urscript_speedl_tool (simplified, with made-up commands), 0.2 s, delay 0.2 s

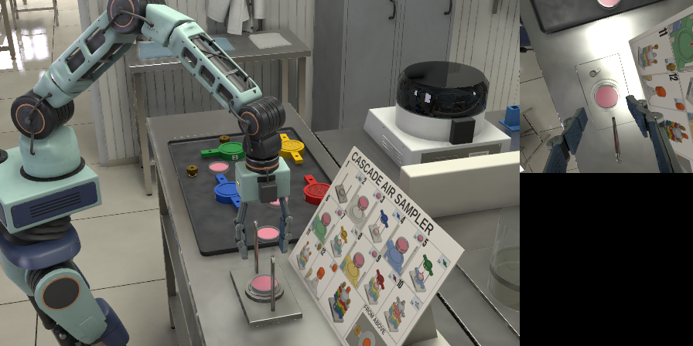R -3 781 1165, 0 100 1, 97 0 24, 70. Base. Camera 910, -1 47 88, 100 1 0

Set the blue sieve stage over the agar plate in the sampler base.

speedl(in_tool([0.207, 0.010, -0.076, 0.02, 0.02, 0.05]), a=5)
rq_move(109)
set_base([0.000, 0.000, 0.00])
